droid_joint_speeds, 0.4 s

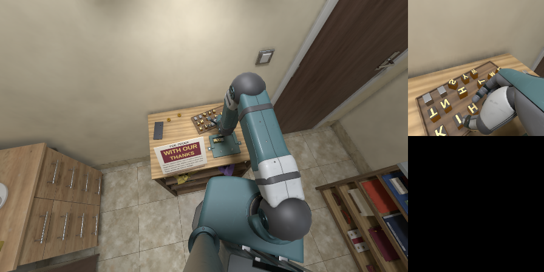R joints -26 70 105 -36 60, 537 278 52, 3 60 -80, 93 -31 -19, 16, tips 15 25 124, 15 69 125, 6 43 74. Torso joints 879. Base. Head 14 63. Camera 1 188 950, 44 11 -89, 24 -97 0

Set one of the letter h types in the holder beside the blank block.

[0.01, -0.01, -0.12, 0.29, -0.26, 0.83, 0.000, 0.000, 0.000, 0.000, 0.000, 0.000, 0.000, 0.000, 0.000, 0.000, 0.000, 0.000, 0.000, 0.00, 0.00]
